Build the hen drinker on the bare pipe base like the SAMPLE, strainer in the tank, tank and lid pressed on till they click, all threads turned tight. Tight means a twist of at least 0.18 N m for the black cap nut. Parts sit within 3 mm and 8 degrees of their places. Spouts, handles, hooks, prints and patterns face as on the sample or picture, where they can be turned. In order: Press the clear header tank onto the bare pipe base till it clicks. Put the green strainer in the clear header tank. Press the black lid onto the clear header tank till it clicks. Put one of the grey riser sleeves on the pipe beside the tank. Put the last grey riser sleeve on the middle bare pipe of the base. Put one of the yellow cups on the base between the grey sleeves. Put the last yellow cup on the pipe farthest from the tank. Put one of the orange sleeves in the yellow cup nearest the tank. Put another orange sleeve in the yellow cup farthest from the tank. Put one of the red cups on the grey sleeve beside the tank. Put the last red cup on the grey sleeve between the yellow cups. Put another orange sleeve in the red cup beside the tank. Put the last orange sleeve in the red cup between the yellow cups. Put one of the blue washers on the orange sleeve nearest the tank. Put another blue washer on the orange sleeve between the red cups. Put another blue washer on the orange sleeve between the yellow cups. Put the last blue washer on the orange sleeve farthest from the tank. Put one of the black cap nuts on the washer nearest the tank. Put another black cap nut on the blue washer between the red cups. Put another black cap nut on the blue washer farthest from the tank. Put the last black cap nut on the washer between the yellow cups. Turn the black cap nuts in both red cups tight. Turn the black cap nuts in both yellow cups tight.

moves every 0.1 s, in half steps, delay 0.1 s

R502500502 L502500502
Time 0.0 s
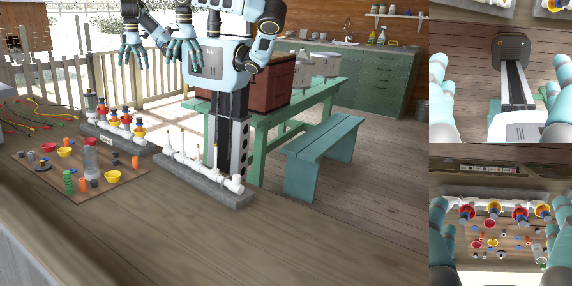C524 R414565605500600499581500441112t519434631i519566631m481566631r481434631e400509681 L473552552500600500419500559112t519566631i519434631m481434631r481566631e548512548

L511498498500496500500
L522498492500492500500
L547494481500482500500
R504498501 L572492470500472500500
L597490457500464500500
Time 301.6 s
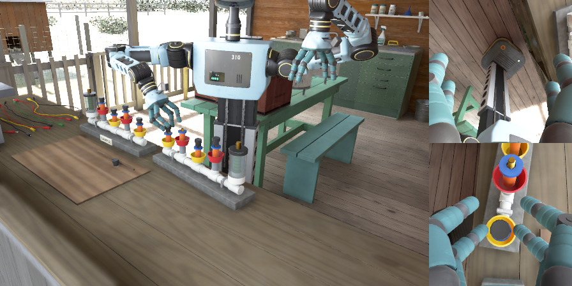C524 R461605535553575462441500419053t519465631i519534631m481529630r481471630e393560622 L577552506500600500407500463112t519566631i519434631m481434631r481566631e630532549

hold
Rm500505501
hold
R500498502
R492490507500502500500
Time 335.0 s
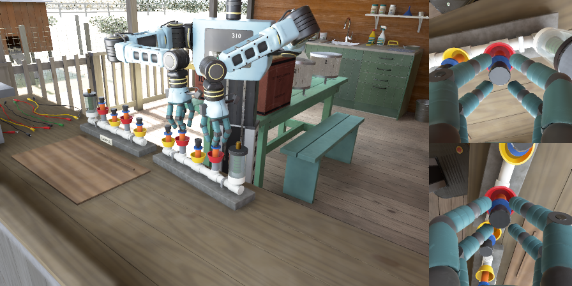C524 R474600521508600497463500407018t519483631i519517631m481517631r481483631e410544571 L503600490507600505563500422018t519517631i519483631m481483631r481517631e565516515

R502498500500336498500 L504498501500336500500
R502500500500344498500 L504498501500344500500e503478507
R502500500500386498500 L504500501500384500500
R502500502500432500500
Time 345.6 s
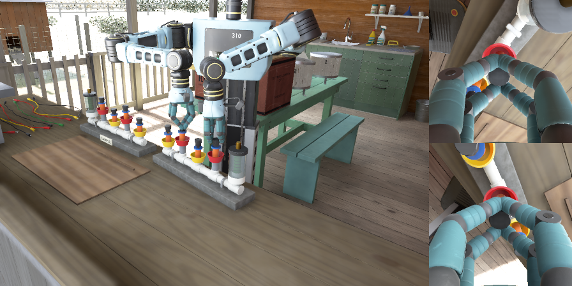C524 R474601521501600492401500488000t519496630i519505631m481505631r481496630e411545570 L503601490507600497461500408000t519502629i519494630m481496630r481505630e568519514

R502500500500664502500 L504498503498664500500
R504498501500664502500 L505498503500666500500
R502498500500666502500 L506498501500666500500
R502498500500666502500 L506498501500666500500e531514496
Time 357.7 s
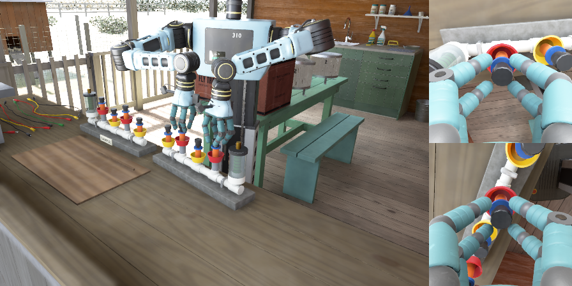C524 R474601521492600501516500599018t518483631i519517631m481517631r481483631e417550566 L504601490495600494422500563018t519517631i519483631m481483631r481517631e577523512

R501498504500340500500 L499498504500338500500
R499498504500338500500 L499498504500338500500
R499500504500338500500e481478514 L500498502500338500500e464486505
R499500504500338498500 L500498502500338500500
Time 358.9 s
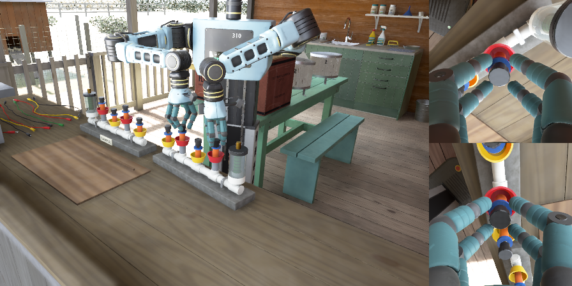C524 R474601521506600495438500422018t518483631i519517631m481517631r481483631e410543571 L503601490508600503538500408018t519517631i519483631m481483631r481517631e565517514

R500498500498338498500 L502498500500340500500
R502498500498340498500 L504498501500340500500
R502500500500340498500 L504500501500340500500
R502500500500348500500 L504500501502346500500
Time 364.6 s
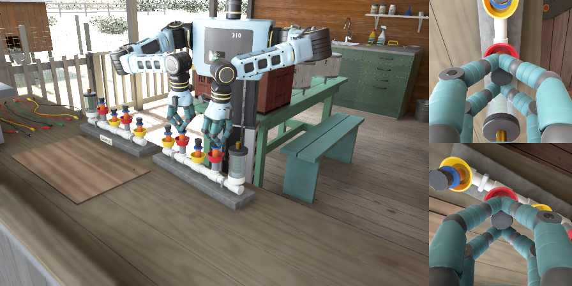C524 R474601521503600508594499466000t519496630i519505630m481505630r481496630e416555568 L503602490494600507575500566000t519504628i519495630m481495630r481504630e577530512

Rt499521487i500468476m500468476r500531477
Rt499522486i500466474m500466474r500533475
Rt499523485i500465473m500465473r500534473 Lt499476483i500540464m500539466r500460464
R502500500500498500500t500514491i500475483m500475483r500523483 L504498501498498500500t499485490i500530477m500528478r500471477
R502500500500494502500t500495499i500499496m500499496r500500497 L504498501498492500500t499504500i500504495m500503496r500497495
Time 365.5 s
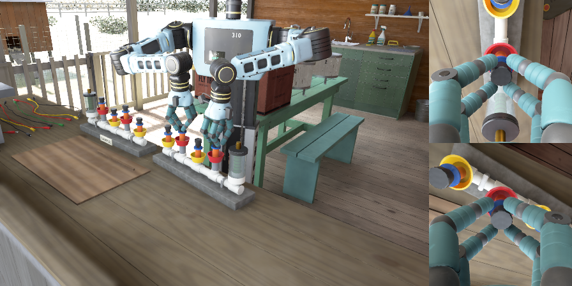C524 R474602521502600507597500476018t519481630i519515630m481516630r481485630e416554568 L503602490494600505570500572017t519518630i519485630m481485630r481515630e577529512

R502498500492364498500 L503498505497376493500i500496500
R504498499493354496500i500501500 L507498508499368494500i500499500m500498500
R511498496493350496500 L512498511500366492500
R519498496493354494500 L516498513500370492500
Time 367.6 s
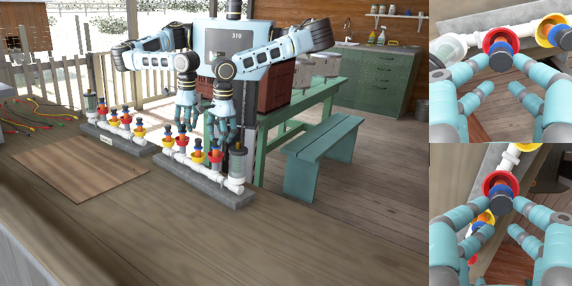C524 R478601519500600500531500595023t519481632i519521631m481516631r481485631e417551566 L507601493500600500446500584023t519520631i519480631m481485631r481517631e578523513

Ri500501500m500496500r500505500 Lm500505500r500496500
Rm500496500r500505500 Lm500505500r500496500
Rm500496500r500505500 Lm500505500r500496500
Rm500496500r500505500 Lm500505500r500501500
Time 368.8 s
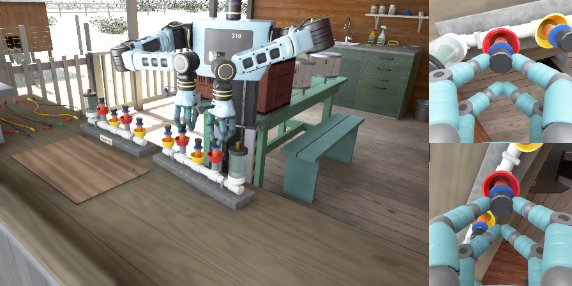C524 R478601519500600500531500595018t519484630i519518630m481506630r481497630e417551566 L507601493500600500446500584018t519517630i519483630m481498629r481507629e578523513

R498498500500534500500m500461464 L505498497500532500500
R496498497500552500500 L505498495500552500500
R495498495500564500500 L506498491500564500500t499472485i500540473m500533471r500465473
R497498495500558500500 L504498493500558500500t499469482i500543468m500536466r500462468
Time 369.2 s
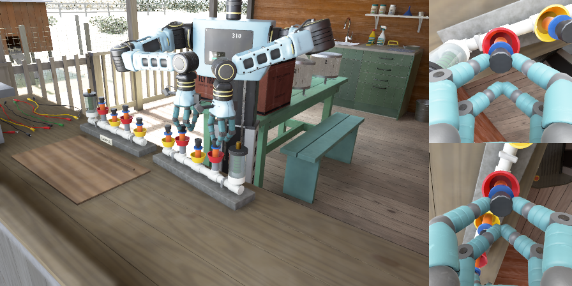C524 R478601519500600500547500588018t518484630i519518630m481505630r481497630e417551566 L507601492500600500461500592018t519517630i519483630m481498629r481507629e578524512

R498498498500540502500 L503498495
hold
L502498500500508500500
hold
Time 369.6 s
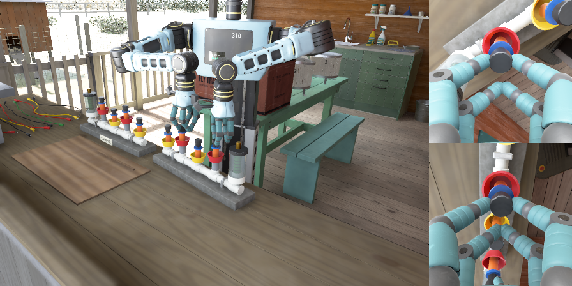C524 R477601518500600500565500576018t518484630i519518630m481505630r481497630e418552566 L508601491500600500481500598018t519517630i519483630m481498629r481507629e578525512

hold
hold
R500498502500518500500 L500498498500516500500
R496498499500536500500 L501498496500532500500
R495498497500550500500 L501498494500546502500
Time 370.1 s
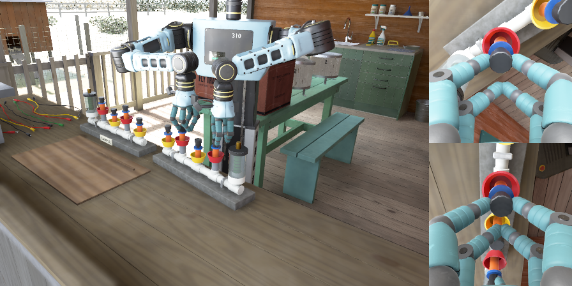C524 R477601518500600500566500575018t518484630i519518630m481505630r481497630e418552566 L508601491500600500483500599018t519517630i519483630m481498629r481507629e578525512

R495498497500552500500 L502498492500548502500
R496498499500540500500 L501498494500538500500
L500498498500522500500
hold
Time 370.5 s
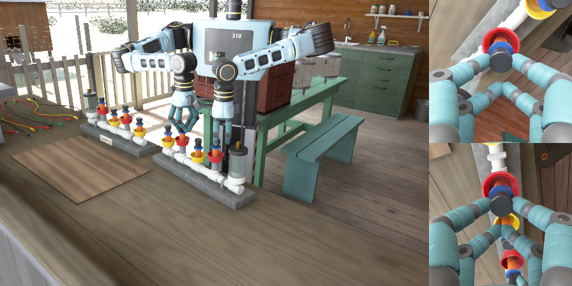C524 R476601517500600500582499557018t518484630i519518630m481505630r481497630e417553566 L508601490500600500506500600018t519517630i519483630m481498629r481507629e578526512

hold
hold
hold
R500498500498516502500 L500498498500514500500
R498498500498532502500 L501498496500528500500
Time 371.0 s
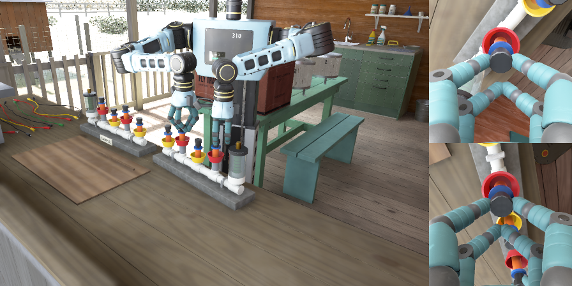C524 R476601517501600500585499553018t518484630i519518630m481505630r481497630e417553566 L508601490500600500510500600018t519517630i519483630m481498629r481507629e578526512

R494498499500544502500 L501498494500540500500
R494498499500546500500 L499498494500542500500
R496498499500536500500 L501498496500532500500
Le494494501
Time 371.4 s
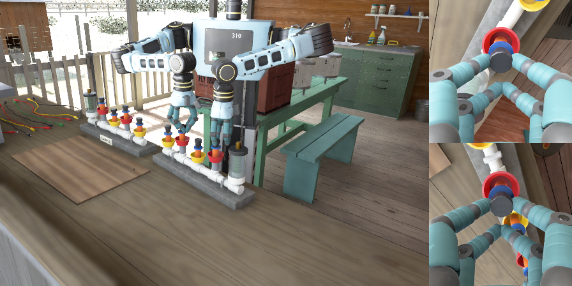C524 R475601517500600500594500535018t517484630i519518630m481505630r481497630e417553567 L508601489500600500528500596018t520517630i519483630m481498629r481507629e578527512

Rt502530483i499457468e501490496 L500498500
Ri499457468
Ri499457468
Ri499457468
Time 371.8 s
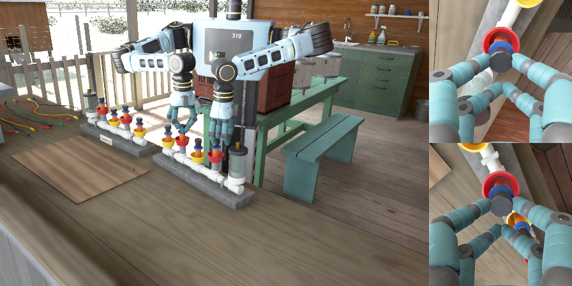C524 R475601517500600500596500530018t518484630i519518630m481505630r481497630e417553567 L508601489500600500533500595018t520517630i519483630m481498629r481507629e577525512

Rt501530483i499457468
R500498502500504500500i498457468
R498498502500514500500i498457468
R498498502500524500500i498457468
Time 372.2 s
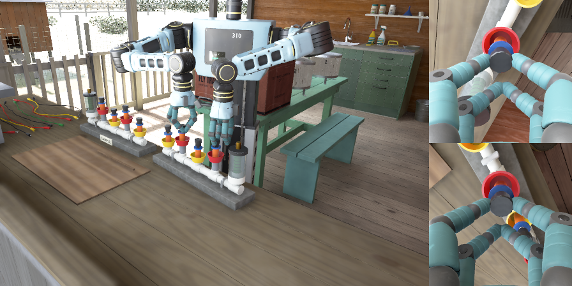C524 R475601517500600500596500529018t518484630i519518630m481505630r481497630e417552567 L508601489501600500533500595018t520517630i519483630m481498629r481507629e577525512

R496498501500534500500i498457468
R496498501500536500500i498457468
R496498499500528500500i498457468
Ri498457468
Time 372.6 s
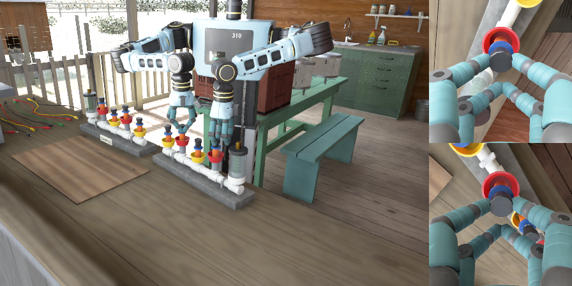C524 R475601517501600500599499514018t517484630i519518630m481505630r481497630e416553567 L508601489501600500533500594018t520517630i519483630m481498629r481507629e577525512

Ri498457468
R500498500i498456468 Lt499470483i501543468
Ri498457468 Li501543468
Ri498457468 Li501543468
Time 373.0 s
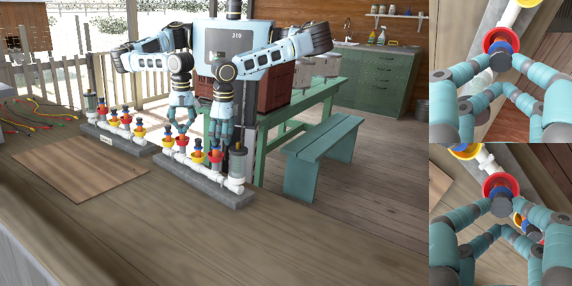C524 R474601517501600500600499510018t518484630i519518630m481505630r481497630e416553567 L508601489501600500533500595018t520517630i519483630m481498629r481507629e577525512

Rt501523489i498464479m500468476r500533474 Lt499476489i501535479m500529477r500469478
Rt500508497i499487495m500488494r500513493 Lt499491497i501513495m500511494r500488494
Rt500499500i500501500m500501500r500499500 Lt500501500i500499500m500499500r500501500
Rt500497500i500503500m500503500r500497500 Lt500503500i500497500m500497500r500503500
Rt500495500i500504500m500504500r500495500 Lt500505500i500495500m500496500r500505500
Rt500485500i500514500m500519500r500478500 Lt499513500i500487500m500478501r500517501
Ri500515500m500519500r500478500 Lt499514500i500489500m500478501r500517501
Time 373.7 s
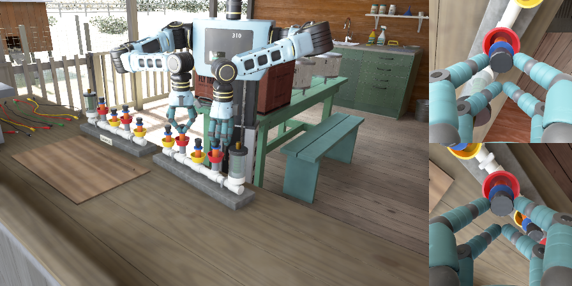C524 R474601516501600500600499509025t518481630i519522630m481509630r481493631e416553567 L507601488500600500533500594025t520521630i519480630m481495629r481511629e577525512

R501498504t500494501i500508500m500516500r500482500 Lt499507500i500494500m500481501r500514501
Ri500499500 Lt500499501
Rm500504500 Lt500496501m500495501r500504501
hold
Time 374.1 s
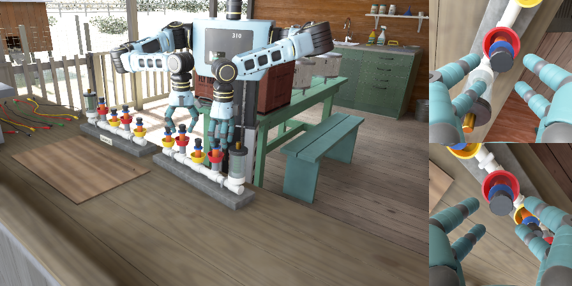C524 R474601516501600500600499509047t518470631i519533631m481527631r481472631e416553567 L508601489500600500533500594045t519532630i519470631m481474631r481527630e577525512

R500496502t501500500 L502496502m500498500
R500494502 L502494502
R500490502 L502490502500498500500
R501486504500498502500 L500486502500496500500
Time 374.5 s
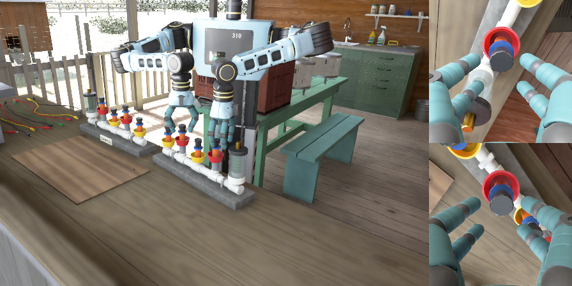C524 R474601516501600500600499509043t519471631i519530631m481529631r481471631e416553567 L508601488500600500533500594042t519529631i519471631m481471631r481529631e578525512

R501482504500494502500 L499482504500494500500
R499480504500490500500 L499480504500490500500
R499480504500484500500 L499478506500486500500
R499480506500478500500 L497478505500480500500
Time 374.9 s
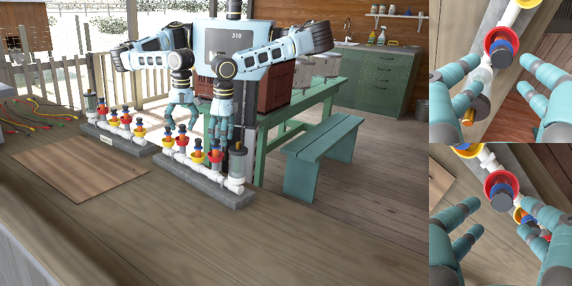C524 R474599516500600499599500511043t519471631i519530631m481529631r481471631e416552567 L507599489500600500531500595042t519529631i519471631m481471631r481529631e578524512

R498480508500472500500 L496478507500474500500
R496478509500466500500 L494480507500468500500
R494480509500458500500 L494480509500460500500
R494480511500450500500 L492482511500454500500
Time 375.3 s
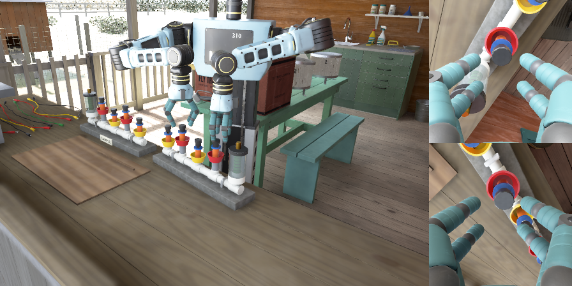C524 R474596517500600500597500525043t519471631i519530631m481529631r481471631e416550567 L507596489500600500518500598042t519529631i519471631m481471631r481529631e578523513

R493482513500440500500 L492482511500444500500
R491484514500432500500 L489484512500436500500
R490486516500424500500 L489486514498428500500
R490490516500418500500 L487488516498424500500
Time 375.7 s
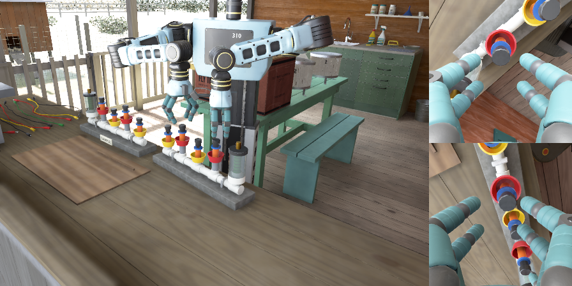C524 R472593519500600499585500553043t519471631i519530631m481529631r481471631e414548568 L505593490500600500490500599042t519529631i519471631m481471631r481529631e577521513

R490492518500410500500 L487492516500416500500
R488494518500402500500 L487494516500410502500
R488496518500394500500 L487496516500400500500e481484504
R488496520500386500500 L486496518500394500500
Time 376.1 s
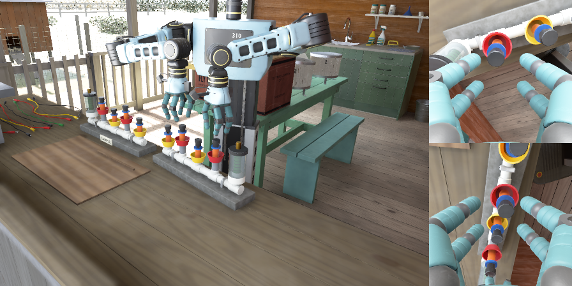C524 R471591521500600499551500586043t519471631i519530631m481529631r481471631e412547570 L503591492500600500448500585042t519529631i519471631m481471631r481529631e575519513

R488498520500382500500 L484498517500390500500
R488500520500378500500 L484498517500386500500
R490502520500378500500 L487502516500386500500
R490502518500378500500 L487502516500384500500
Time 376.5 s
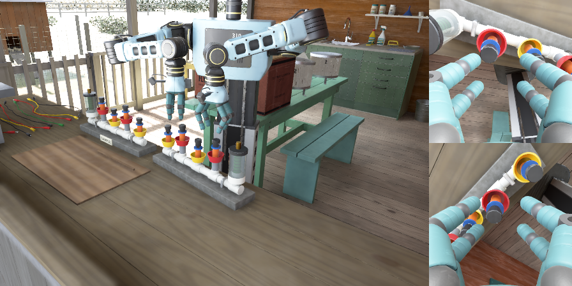C524 R468591524500600499482501598043t519471631i519530631m481529631r481471631e409546573 L500591495500600500406500535042t519529631i519471631m481471631r481529631e572516514

R490502518500378500500 L487502516500386500500
R488502518500378500500 L487502516500386500500e474482507
R488504518500378500500 L486504518500386500500e476482507
R490504518500378500500 L487504516500386500500
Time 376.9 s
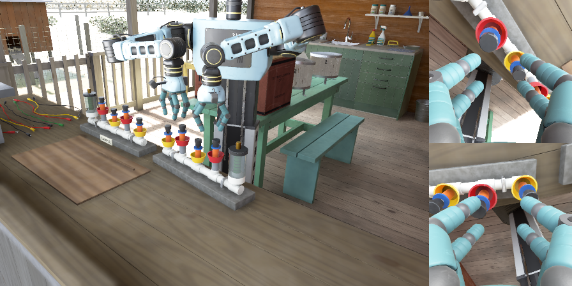C524 R466592527500600500425500566043t519471631i519530631m481529631r481471631e407545575 L498592497500600500404500473042t519529631i519471631m481471631r481529631e569514515

R490504518500380500500 L486504518500386500500
R490504518500380500500 L487504516500388500500
R490506518500380500500 L487504516500388500500
R490506518500380500500 L487506516500388500500
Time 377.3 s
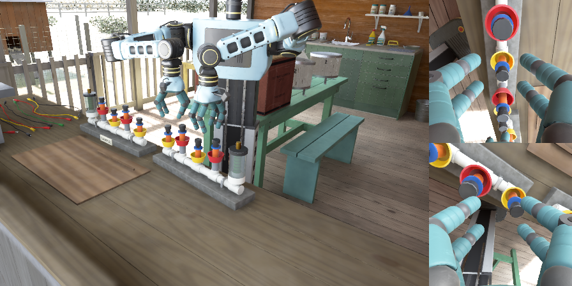C524 R465593529500600499401500514043t519471631i519530631m481529631r481471631e405545577 L496593499500600500431500427042t519529631i519471631m481471631r481529631e566512516

R490506518500380500500 L487506516500390500500
R490506518500382500500 L487508516500390500500e471482512
R490508518500384500500 L489506514500392500500
R490508516500386500500 L489508514500392500500
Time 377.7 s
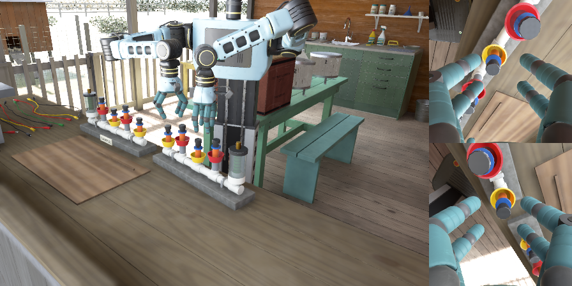C524 R463594531500600499413500451043t519471631i519530631m481529631r481471631e404545580 L493594501500600500485500401042t519529631i519471631m481471631r481529631e563510517

R490510516500388500500 L489508514500394500500
R490510516500390500500 L489510514500396500500
R492512517500394500500 L489512514500400500500
R493512515502398500500 L491512512500406500500
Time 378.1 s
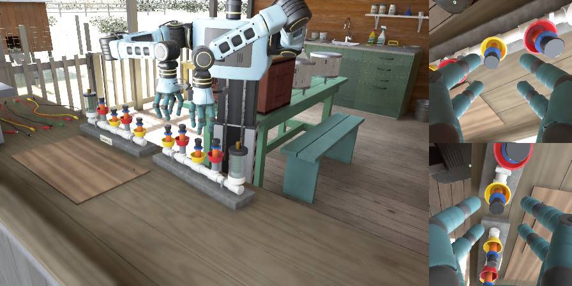C524 R461595534500600499457499410043t519471631i519530631m481529631r481471631e402545583 L491595503500600500542500409042t519529631i519471631m481471631r481529631e558507519

R493514513502406500500e494494509 L491514512500414500500
R496514511500416500500 L494514511500422500500
R496514509500434500500 L496514507500438500500
R499512506500450500500 L499512506500454500500
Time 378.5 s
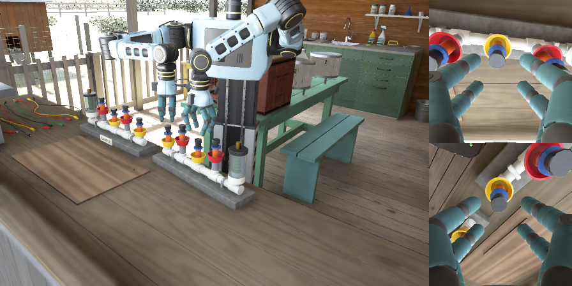C524 R459598536500600500509500400043t519471631i519530631m481529631r481471631e401544585 L489598505500600500580500440042t519529631i519471631m481471631r481529631e554505521

R499510504500468500500 L499510504500470502500
R502508502500480500500 L502506502500482502500
L502504502500490500500
hold
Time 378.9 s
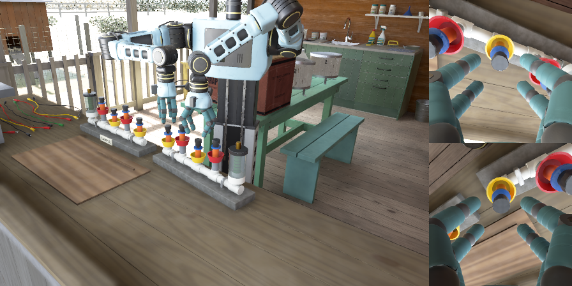C524 R459600536500600500531500405043t519471631i519530631m481529631r481471631e400544586 L488600506500600500591500458042t519529631i519471631m481471631r481529631e552505522

hold
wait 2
L504498501
hold
R504498501 L506498499
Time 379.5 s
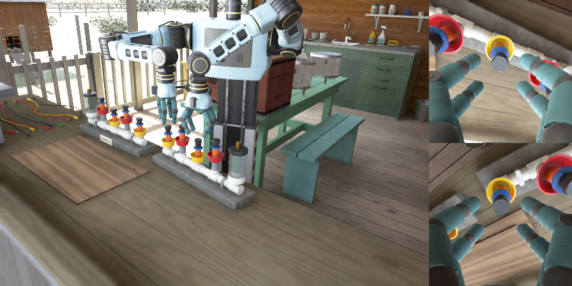C524 R459600536500600500533500406043t519471631i519530631m481529631r481471631e400545586 L489600506500600500592500460042t519529631i519471631m481471631r481529631e552505522

hold
hold
L504498501
hold
hold
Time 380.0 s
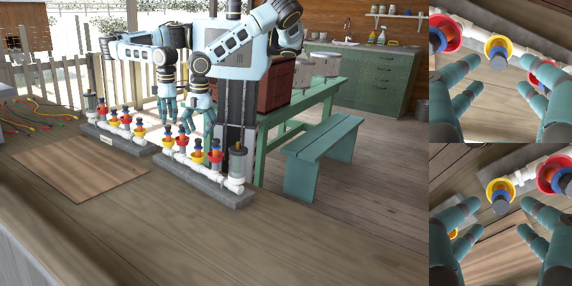C524 R459600536500600500533499406043t519471631i519530631m481529631r481471631e400545586 L489600505500600500592500460042t519529631i519471631m481471631r481529631e552505522

R502510502501486496500t500510500i500490500m500490500r500510500 L502510502502480500500t500495500i500510501m500510500r500495500
R502522500503472495500t500505499i500494499m500494499r500507499 L500522500506458499500
R500534500506456491500t500515496i500477494m500477493r500523493 L500534500511436498500t500495500i500504500m500505500r500494500
R500540500506448489500t500504500i500496500m500496500r500504500 L500540500513426499500t500495500i500504500m500504500r500494500
R500536500506452491500i500498501 L500536500510432500500t500495500r500494500
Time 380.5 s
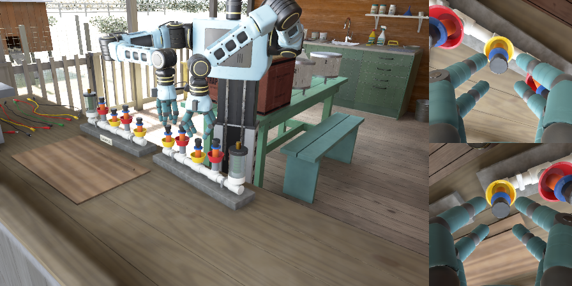C524 R459603536503600502547500412019t519481629i519517629m481516628r481485628e400546586 L489603505501600504598500482029t519523631i519478631m481479631r481524631e550508522

R502528500504462493500t500507498i500490497m500490497r500511497 L502528500508446500500t500492497i500514496m500513496r500487496
Rt500499500i500502501m500502501r500498501 L504516501504468501500t500499500i500502500m500502500r500498500
Rt500498501i500503502m500503502r500496502 L504508503502484500500t500500501m500499500
Ri500507503r500492503 Lt500502501
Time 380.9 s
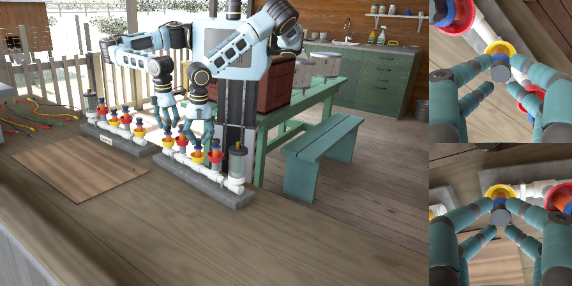C524 R459608536506600505563500422010t519485629i519512628m481512628r481489628e400548587 L488607505499600508600500509015t519517630i519486630m481486629r481515630e549510521

Lm500497501
hold
Rm500501500r500499500
hold
L504498501
Rt500505500i500495500m500494500r500505500 Lt500496500i500505500m500505500r500495500
R502500502500502500500m500495500 L504498501500502500500
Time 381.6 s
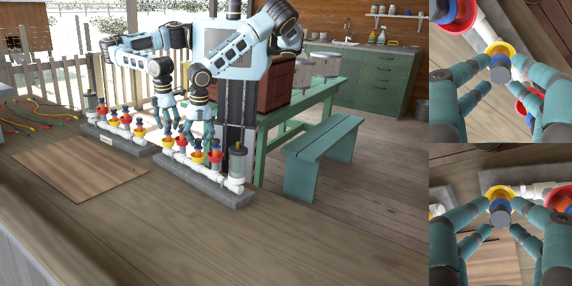C524 R459608536507600505564500423022t519481631i519519631m481519631r481481631e401548587 L489608505499600508599500511021t519519631i519482631m481481631r481519631e549510521

Rt500505500i500495500m500495500r500505500 L504498501500504500500t500496500i500505500m500505500r500494500
R502500500500504500500t500505500i500495500m500494500r500505500 Lt500496500i500505500m500505500r500494500
R502498500500504500500t500505500i500495500r500505500 L502500502500504500500t500496500i500505500m500505500r500495500
R502498500500504500500t500505500i500495500m500495500r500505500 L502500502500504500500t500496500i500505500m500505500r500494500
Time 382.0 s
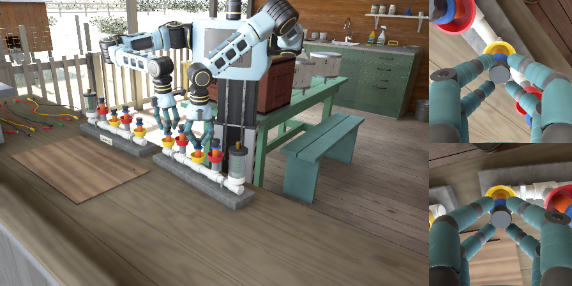C524 R459608536507600505563500423011t519486631i519514631m481513631r481486631e400548587 L489608505499600508600500510012t519514631i519487631m481486631r481513631e550510521

R502498502500504500500t500505500i500495500m500494500r500505500 L502500502500504500500t500496500i500500499m500505500r500494500
R502498502500504500500t500505500i500494500m500494500r500505500 L504498501500504500500t500496500i500499500m500505500r500494500
R504498503500506500500i500496500m500497500 L504498501500506502500t500496500m500505500
R502500500500508500500t500511495i500483492m500485492r500516492 L502498500500508502500t500495500m500504500
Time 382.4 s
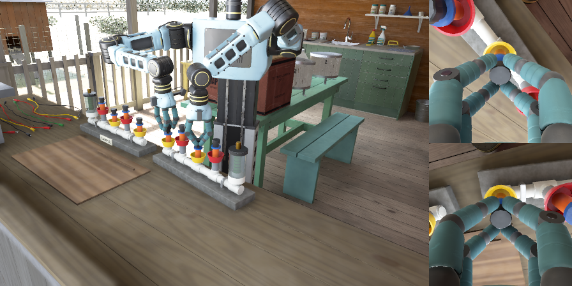C524 R459608536507600505561500421000t519493631i519509632m481507632r481492632e400548587 L489608505500600509600500507005t519509631i519488631m481492631r481506632e549510521

R502500500500534502500t500518490i500473484m500474484r500527484 L502500500500534500500t500495498i500510496m500509496r500490495
R502500502500578502500t499523485i500465474m500465474r500535475 L500500502500578500500t500488493i500523488m500521488r500478487
R502498502500622502500i500466475m500466475r500533476 L500500502500622500500t499485491i500527485m500525484r500474483
R502498502500648500500t499523485i500465473m500465473r500534474 L500500500500648500500t499483490i500528483m500530480r500469479e508540483
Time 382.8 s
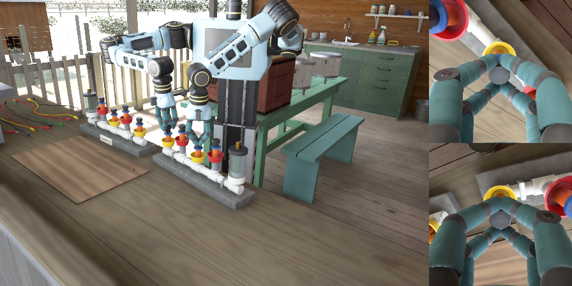C524 R459608536507600504548500412000t519496630i519506631m481505631r481495631e400548587 L489608505501600509600500491000t519505630i519492630m481494631r481505631e550511520

R502498502500660500500t500525483i500462468m500462468r500537469 L502498500500660500500t499481489i500530480m500533476r500466475
R502500502500664500500t500527480i500459463m500459463r500540464 L502498500498662500500t500479486i500533475m500536471r500463470
R502500502500664500500t500528479i500458461m500458461r500541462 L502498502498664500500t500476483i500536470m500539466r500460465
R502498502500664502500e500504502 L502498502500664500500t500474481i500539466m500542461r500458460
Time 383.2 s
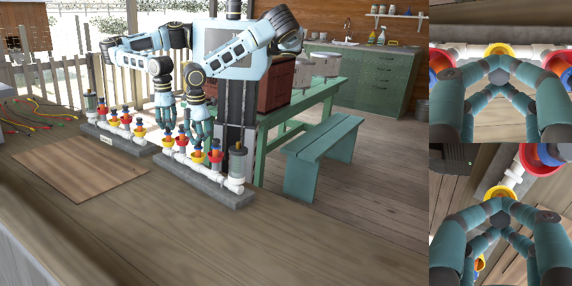C524 R459608536508600497468500405000t519496629i519505631m481505631r481495630e399549590 L489608505507600505561500421000t519504629i519494629m481495631r481504631e551516518

R502498502500664502500 L502498502500664500500
R504498503500666502500 L504498503500664500500
R504500503500666502500 L504498503500664500500
R504500501500666502500 L505498503500664500500
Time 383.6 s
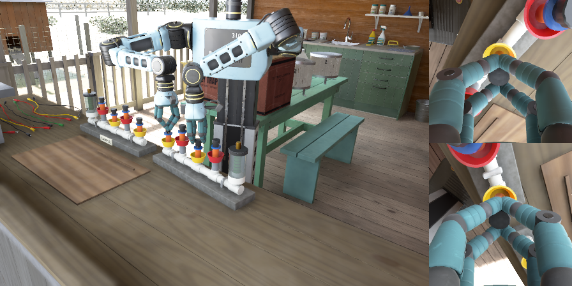C524 R459608536502600492403500477000t519497629i519505631m481504631r481495630e400551590 L488608505508600497466500406000t519503628i519494629m481495631r481504631e552519517

R504500501500666502500 L505500503500664500500
R504498501500664502500 L508500502500666502500e529506490
R504498499500664502500 L506498501500666502500
R504498499500664502500 L508498500498666502500
